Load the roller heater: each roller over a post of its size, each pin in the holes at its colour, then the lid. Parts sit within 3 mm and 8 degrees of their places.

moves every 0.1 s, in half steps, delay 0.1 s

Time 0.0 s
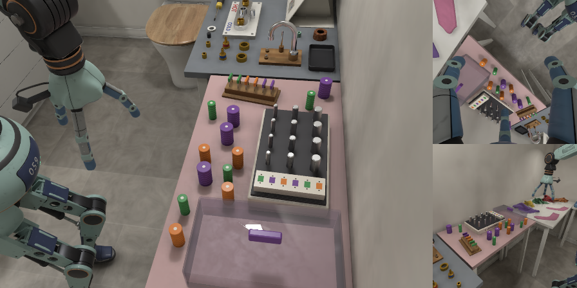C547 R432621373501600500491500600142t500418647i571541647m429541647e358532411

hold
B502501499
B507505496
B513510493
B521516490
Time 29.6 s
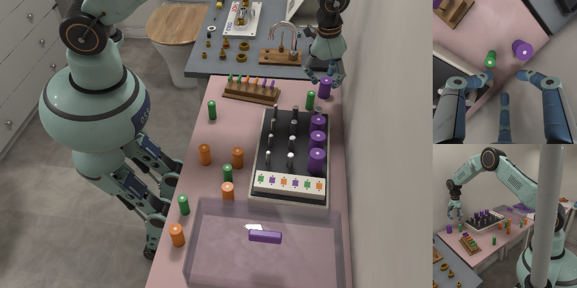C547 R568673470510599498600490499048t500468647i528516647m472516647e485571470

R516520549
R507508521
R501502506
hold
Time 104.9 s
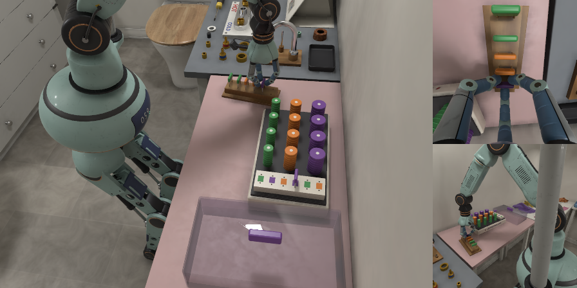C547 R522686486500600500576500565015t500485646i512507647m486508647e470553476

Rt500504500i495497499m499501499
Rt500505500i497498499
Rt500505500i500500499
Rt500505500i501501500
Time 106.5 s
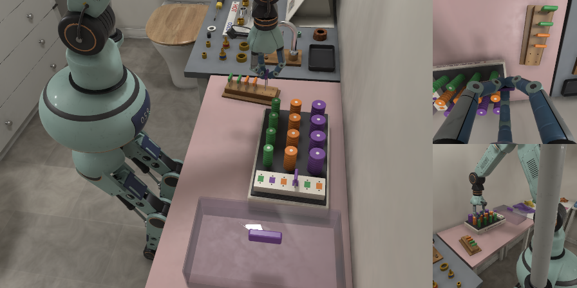C547 R521658457501600500574499567004t500494645i506503645m486508645e453540465

R496498388498496500500
R496502390498494498500
R496500390
R496500390498496500500
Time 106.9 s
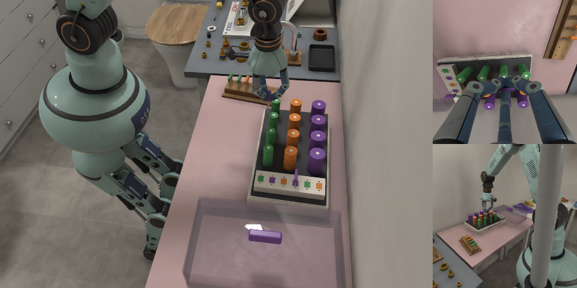C547 R520657435502600500572498570004t500494645i506503645m486508645e453541457

R496502390498496500500
R496502388498496498500
R496502388496496497500
R496506390496496497500
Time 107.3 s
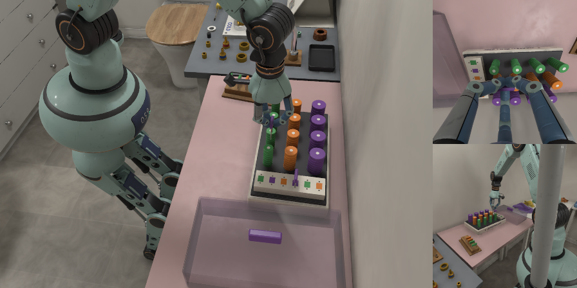C547 R519657407503600500569497572004t500494645i506503645m486508645e456545447

R497516396498496500500
R497540420498496500500
R498558453
R499546480
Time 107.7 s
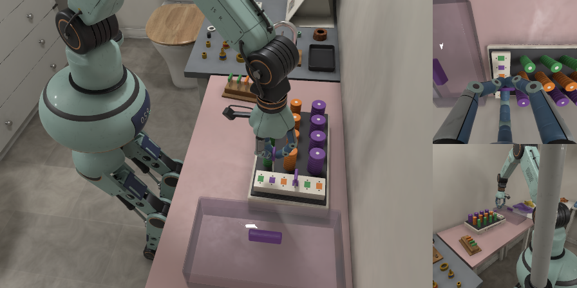C547 R518663388504600500567498574004t500494645i506503645m486508645e459553435

R501522494
R500506500
R500502502
hold
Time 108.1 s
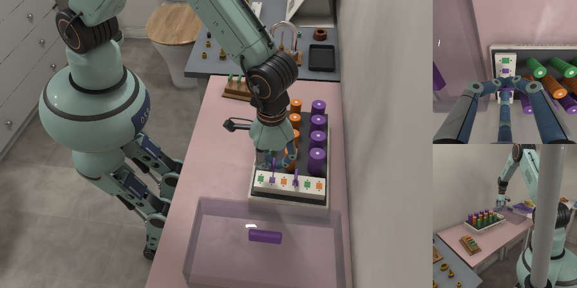C547 R518668386504600499567498574004t500494645i506503645m486508645e461556432

hold
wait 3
R498506500504502501500
R498510500508506501500
R498510500
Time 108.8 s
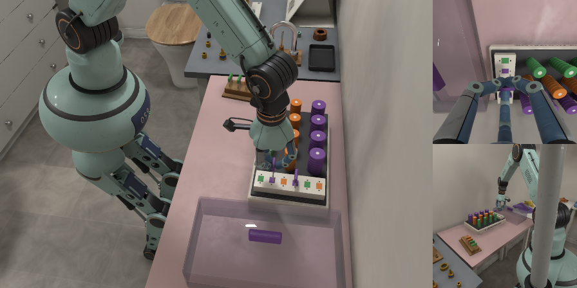C547 R518668386504600500567497574004t500494645i506503645m486508645e461556432

R500508500
R500510500
R500514500
R500518500
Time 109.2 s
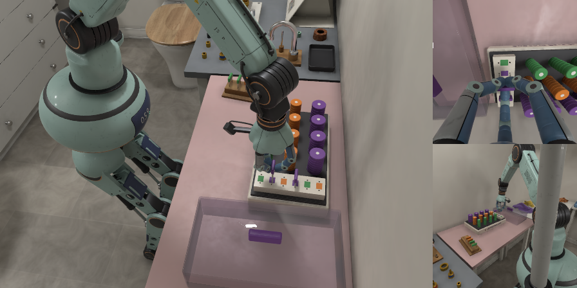C547 R518671386504600502569496572004t500494645i506503645m486508645e462558431

R500520500
R500518500
R500518500
R500512500
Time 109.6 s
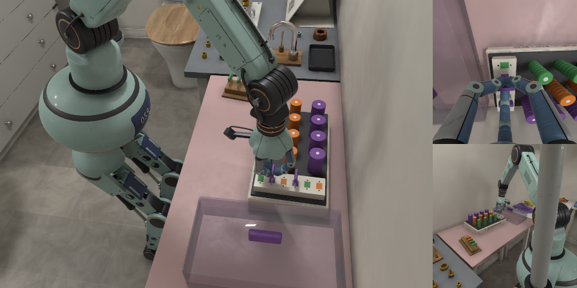C547 R518674386503600502569496572004t500494645i506503645m486508645e463560430

hold
hold
Rt500507497i491495495m509495496
Rt500502499i497498499m503498499
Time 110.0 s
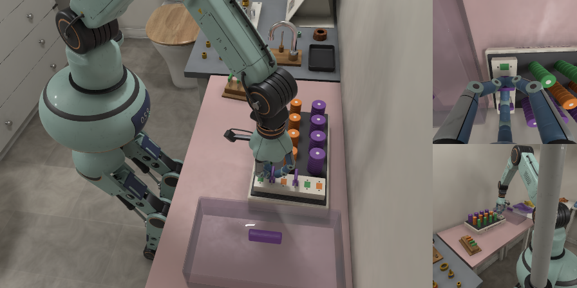C547 R518676386503600502569496572004t500494646i506503645m486508645e464560429

R500498500t500499500i501501500m499500500
Rt500497500i503502500m497501500
Rt500495500i504503500m496502500
Rt500488500i509505500m492505500
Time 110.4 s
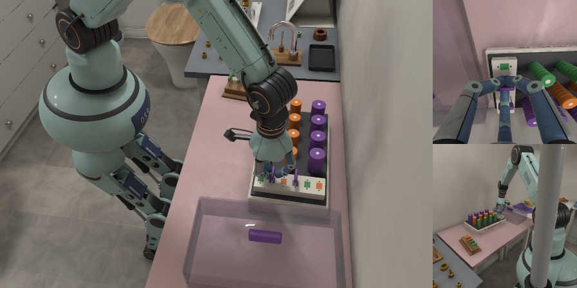C547 R518676386504600502569496572009t500491646i508505645m484509646e464560430

Ri508505501m494504500
R500494500i507504501m499501500
R499464504m503498501
R500438514t500499501
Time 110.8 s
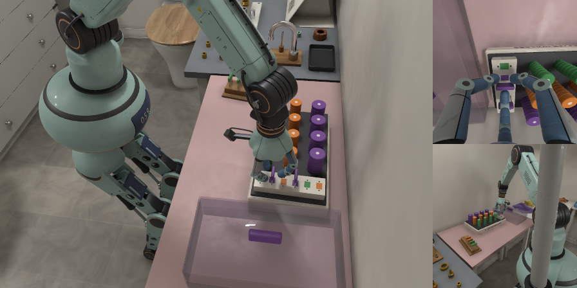C547 R518674386503600502569496572027t500480646i517510646m479512646e464560430

R499434544
R500448575
R500474595500502502500
R500498608502504502500
